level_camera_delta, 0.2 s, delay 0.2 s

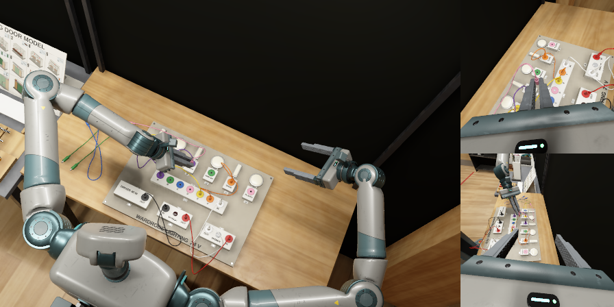R 363 1366 629, -66 59 46, 57 0 82, 100. L 17 1594 699, 63 77 10, 15 0 -99, 10. Base. Camera 1751, 10 90 42, 99 -11 0

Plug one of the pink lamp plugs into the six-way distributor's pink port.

R499500500 L500575441501506489490 B500500500
